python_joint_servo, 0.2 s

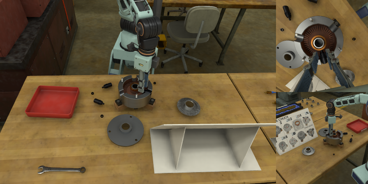R joints 26 25 56 97 -22 70 142, 480 136 992, 0 0 -100, -96 28 0, 28. Torso joints 273. Base. Camera 1079 175 1583, -68 -7 -73, -16 99 6
arm.servo_j([0.455, 0.444, 0.977, 1.695, -0.387, 1.215, 2.473])
arm.gripper.move(0.028)
torso.move(0.273)
base.move(0.000, 0.000, 0.000)

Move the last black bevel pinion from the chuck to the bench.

arm.servo_j([0.444, 0.458, 0.960, 1.723, -0.401, 1.176, 2.483])
